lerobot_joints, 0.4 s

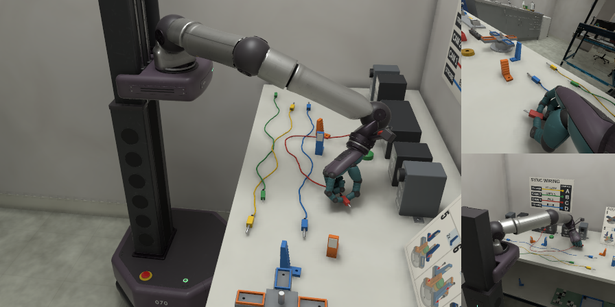R joints 39 88 51 40 88 -93 -15, 589 -386 18, 16 -36 -92, -92 -40 0, 1, tips 18 34 106, 19 56 108, 7 44 68, -10 40 60, -21 39 55. Torso joints 716. Base. Camera 478 -1340 718, -16 85 -51, 99 17 -3
{"j1.pos": 39.0, "j2.pos": 88.4, "j3.pos": 50.8, "j4.pos": 40.4, "j5.pos": 88.1, "j6.pos": -93.1, "j7.pos": -15.5, "grip.pos": 1, "thumb_x.pos": 17.8, "thumb_y.pos": 33.9, "thumb_z.pos": 106.4, "index_x.pos": 18.9, "index_y.pos": 56.4, "index_z.pos": 108.1, "middle_x.pos": 6.8, "middle_y.pos": 43.6, "middle_z.pos": 67.6, "ring_x.pos": -9.8, "ring_y.pos": 39.9, "ring_z.pos": 60.3, "little_x.pos": -21.0, "little_y.pos": 39.4, "little_z.pos": 54.5, "t1.pos": 715.7, "forward.pos": 0.0, "left.pos": 0.0, "turn_left.pos": 0.0}

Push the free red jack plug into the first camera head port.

{"j1.pos": 44.8, "j2.pos": 73.8, "j3.pos": 55.9, "j4.pos": 62.3, "j5.pos": 91.8, "j6.pos": -96.3, "j7.pos": -10.7, "grip.pos": 0, "thumb_x.pos": 19.9, "thumb_y.pos": 51.7, "thumb_z.pos": 96.0, "index_x.pos": 22.1, "index_y.pos": 39.5, "index_z.pos": 96.6, "middle_x.pos": 6.8, "middle_y.pos": 43.6, "middle_z.pos": 63.2, "ring_x.pos": -9.8, "ring_y.pos": 40.9, "ring_z.pos": 57.3, "little_x.pos": -21.2, "little_y.pos": 40.6, "little_z.pos": 51.5, "t1.pos": 715.7, "forward.pos": 0.0, "left.pos": 0.0, "turn_left.pos": 0.0}
